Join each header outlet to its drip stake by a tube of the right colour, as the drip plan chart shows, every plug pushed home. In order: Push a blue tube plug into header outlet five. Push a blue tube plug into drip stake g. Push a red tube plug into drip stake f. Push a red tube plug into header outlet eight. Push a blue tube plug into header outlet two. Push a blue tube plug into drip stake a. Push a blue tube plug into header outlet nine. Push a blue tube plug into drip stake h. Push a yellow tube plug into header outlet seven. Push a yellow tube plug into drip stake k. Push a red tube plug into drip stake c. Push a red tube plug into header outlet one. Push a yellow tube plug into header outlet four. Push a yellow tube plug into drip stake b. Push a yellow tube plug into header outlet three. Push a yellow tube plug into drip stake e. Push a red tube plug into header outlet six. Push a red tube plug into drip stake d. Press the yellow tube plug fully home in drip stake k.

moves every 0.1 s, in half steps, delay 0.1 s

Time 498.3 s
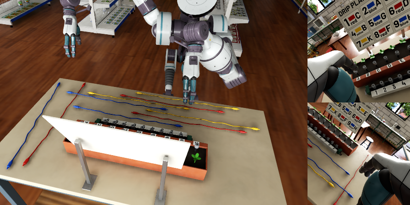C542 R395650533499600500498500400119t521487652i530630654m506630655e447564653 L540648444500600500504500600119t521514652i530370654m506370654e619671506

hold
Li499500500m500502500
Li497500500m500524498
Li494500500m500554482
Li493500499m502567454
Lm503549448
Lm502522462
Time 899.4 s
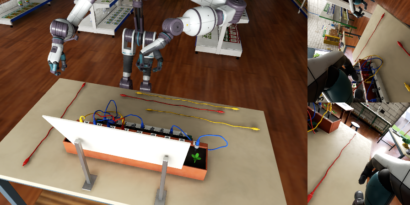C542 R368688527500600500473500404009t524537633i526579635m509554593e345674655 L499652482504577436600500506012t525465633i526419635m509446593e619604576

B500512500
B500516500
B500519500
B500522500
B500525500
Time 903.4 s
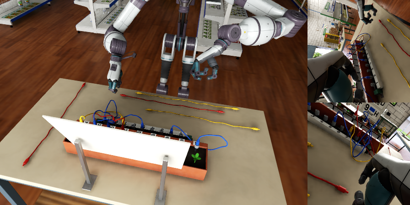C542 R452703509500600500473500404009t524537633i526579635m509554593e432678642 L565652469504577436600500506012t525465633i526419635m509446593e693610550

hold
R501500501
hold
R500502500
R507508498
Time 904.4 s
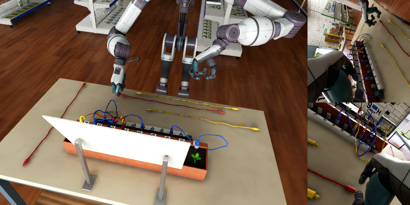C542 R457709508500600500470500404009t524537633i526579635m509554593e436681642 L565652469504577436600500506012t525465633i526419635m509446593e692610549

R504524498
R500522500
R500516500
R500512500
hold
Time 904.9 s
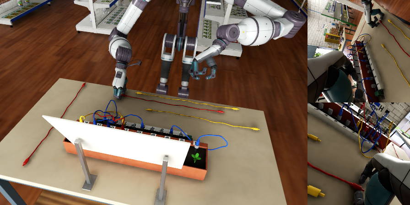C542 R458714508500600500470500405009t524537633i526579635m509554593e439683643 L564651469504576436600500506012t525465633i526419635m509446593e692610549

R501506501 L500502500
Ri499500501
hold
Rt500502500i500499501
Rt500505500i500496501
hold
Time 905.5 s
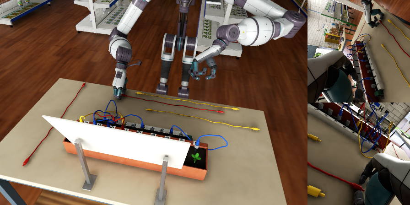C542 R459714508500600499470499405008t524538633i526579635m509554593e439683643 L565652469504577436600500506012t525465633i526419635m509446593e692611549

Ri501496501
Rt500502500i500496501
R500504500t500502500i500496501
Rt500503500i500496501
Rt500501499i500499500
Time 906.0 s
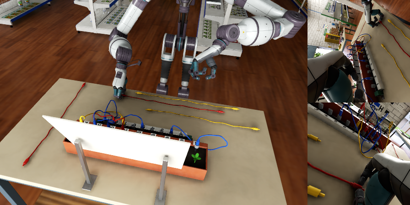C542 R459714508500600499470500405000t524542633i527572635m509554593e439683643 L565652469504577436600500506012t525465633i526419635m509446593e692611549

Rt501506496i501495497m500500497
Rt501511494i502490494m500499496
Rt501512494i502489494
Ri502489495m500500496
R501496501t502511495i502489495m500500496 L494498503
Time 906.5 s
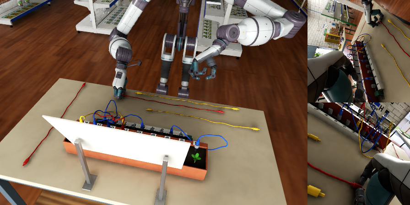C542 R459715508500600500470500405000t524545632i527571634m509553589e439683643 L565652469504576436600500506012t525465633i526419635m509446593e692611549

R503486500m500500496 L486494506
R508468494500500497500t502512495i502489495m500500496 L473488511
R514452491500498492500 L464484515
R521444487498496482500m500500496 L458484518e474500475
R526442484498494473500 L457482519
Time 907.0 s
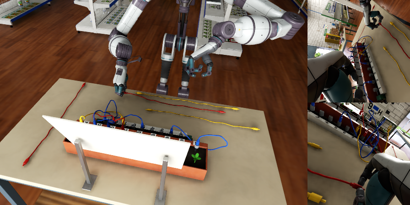C542 R461707507504600499471501404000t524545632i527571634m509554583e439682641 L558649472503576436600500506012t525465633i526419635m509446593e689611546

R529444481496494466500m500501497 L455480521
R531446479495494462500 L455482521
R532450481495494462500 L454482520
R531450479495494462500m500501499 L454482520
R531452479495492462500 L457480519
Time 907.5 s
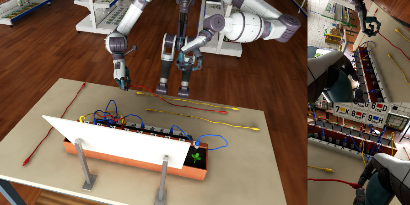C542 R471692502535594497477505403000t524545632i527571634m509555580e440682635 L546644477504577436600500506012t525465633i526419635m509446593e681612539

R531456479495492462500 L455480521
R535458478495494462500 L454480520
R539460476496494460500 L455482518
R543464472495494462500 L455482518
R545468471495494462500 L455480521e458494474
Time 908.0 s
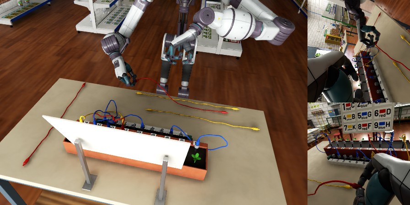C542 R482680496565576497486508401000t524545632i527571634m509556579e445684629 L534638482504577436600500506012t525465633i526419635m509446593e670614532

R546470472495494462500 L457480519
R546468472495494462500 L457482517
R546470472495492462500 L461492512
R546472472495492462500 L466500504
R546470472495494462500 L472508492
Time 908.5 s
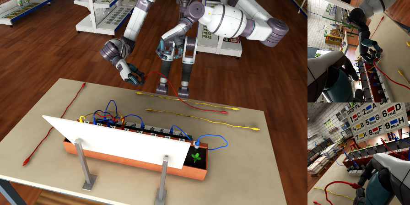C542 R495670488587549499495507400000t524545632i527571634m509556579e456688620 L523635487504577436600500506012t525465633i526419635m509446593e659613526

R549470472495494462500 L476516485
R550470470495494462500 L480520484
R549472472495494462500e543506475 L481520482
R547472473495494465500e514498483 L478520482
R542474476496496469500e495494487 L478522482
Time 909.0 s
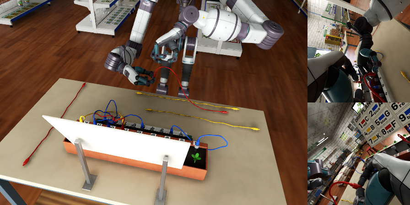C542 R509661481599516504503503400000t524545632i527571634m509556579e470690612 L517639482504577436600500506012t525465633i526419635m509446593e653616524

R529482481498498476500e497496492 L478520482
R520490488498498482500e501498496 L481518485
L486514489t499500500
R504498498 L493510493
hold
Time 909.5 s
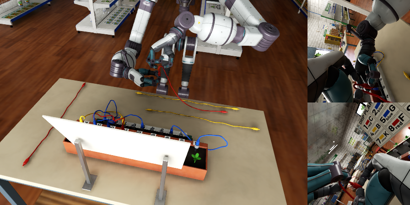C542 R515656477600500506506500400000t524545632i527571634m509556579e469689609 L512644478504577436600500506012t524465633i526419635m509446593e648618523

R501500501 L499500499
hold
Lt500499500
hold
hold
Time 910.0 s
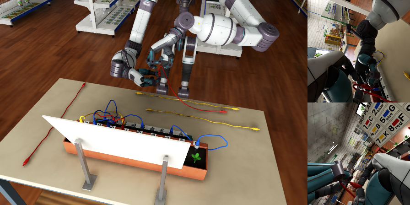C542 R515656477600500506506500400000t524545632i527571634m509556579e469689609 L512644478504577436600500506013t524466633i526419635m509446593e648619523

Rt503511495 Lt500498500
hold
hold
hold
hold
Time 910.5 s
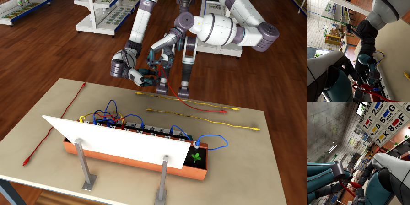C542 R515656477600500506506500400000t525545632i527571634m509556579e469689609 L512644478503577436600500506011t524464633i526419635m509446593e648619523

hold
hold
hold
hold
hold
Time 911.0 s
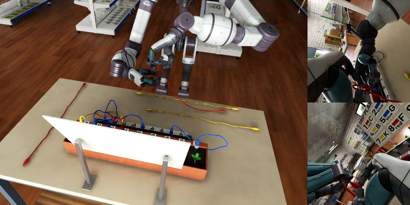C542 R515656477600500506506500400000t525545632i527571634m509556579e469689609 L512644478504577436600500506011t524464633i526419635m509446593e648619523

Lt501500499
hold
Ri502488493
hold
hold
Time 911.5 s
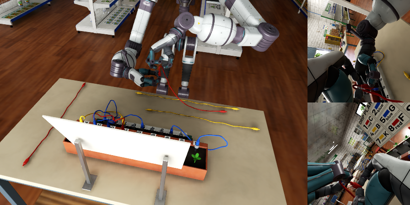C542 R515656477600500506506500400000t525545632i527571634m509556579e469689609 L512644478504577436600500506012t525465633i526419635m509446593e648619523

Lt499500500
Lt499500501
hold
hold
hold
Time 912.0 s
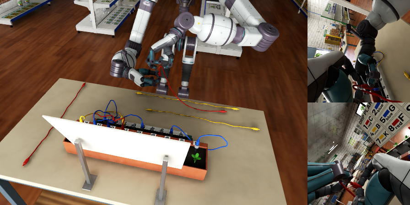C542 R515656477600500506506500400000t525545632i527571634m509556579e469689609 L512644478504577436600500506012t524465634i526419635m509446593e648619523

hold
hold
L499508499497500500500
L497518494493500499500
L496530490491502497500
L495534487489502497500t500499499
